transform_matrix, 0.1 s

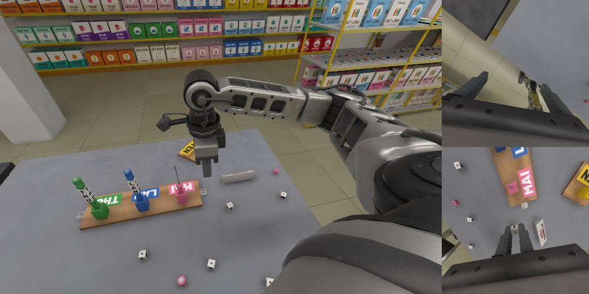R 382 -232 146, 0 0 -100, 86 -51 0, 15. L 385 371 202, 0 0 -100, 0 -100 0, 110. Base. Camera 106 -54 499, 59 -48 -65, -63 -78 0
right matrix: 0.512 0.859 -0.004 0.382 0.859 -0.512 0.000 -0.232 -0.002 -0.004 -1.000 0.146; gripper: 0.015
left matrix: 1.000 0.001 -0.001 0.385 0.001 -1.000 0.001 0.371 -0.001 -0.001 -1.000 0.202; gripper: 0.110
base: 0.000 0.000 0.000

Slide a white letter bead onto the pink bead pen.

right matrix: 0.470 0.883 -0.003 0.410 0.883 -0.470 -0.001 -0.196 -0.002 -0.002 -1.000 0.174; gripper: 0.000
left matrix: 1.000 0.001 0.000 0.385 0.001 -1.000 0.000 0.371 0.000 0.000 -1.000 0.202
